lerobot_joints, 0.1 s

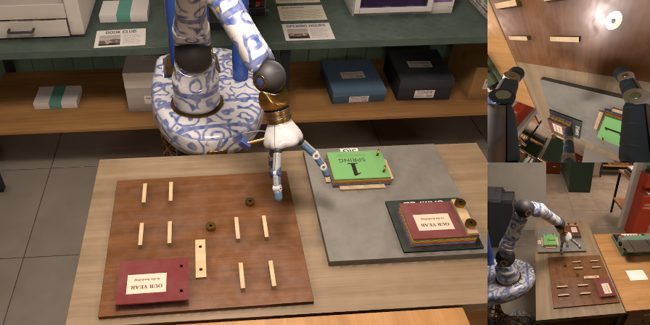R joints 9 17 36 119 -25 23 -101, 506 188 128, 39 17 -90, -78 59 -23, 142, tips 0 -82 147, 71 41 147, -71 41 147. Torso joints 573. Base. Camera 1400 -70 995, -74 12 -66, 16 99 0
{"j1.pos": 8.6, "j2.pos": 16.6, "j3.pos": 35.5, "j4.pos": 119.4, "j5.pos": -24.8, "j6.pos": 23.4, "j7.pos": -101.1, "grip.pos": 100, "thumb_x.pos": 0.0, "thumb_y.pos": -81.8, "thumb_z.pos": 146.8, "index_x.pos": 71.0, "index_y.pos": 41.0, "index_z.pos": 146.6, "middle_x.pos": -71.0, "middle_y.pos": 41.0, "middle_z.pos": 146.8, "t1.pos": 572.5, "forward.pos": 0.0, "left.pos": 0.0, "turn_left.pos": 0.0}

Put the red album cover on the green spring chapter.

{"j1.pos": 13.7, "j2.pos": 16.7, "j3.pos": 33.7, "j4.pos": 119.2, "j5.pos": -26.6, "j6.pos": 21.8, "j7.pos": -106.0, "grip.pos": 100, "thumb_x.pos": 0.0, "thumb_y.pos": -81.5, "thumb_z.pos": 146.7, "index_x.pos": 70.9, "index_y.pos": 41.6, "index_z.pos": 146.9, "middle_x.pos": -71.6, "middle_y.pos": 41.1, "middle_z.pos": 146.1, "t1.pos": 572.5, "forward.pos": -0.1, "left.pos": -0.1, "turn_left.pos": 0.0}
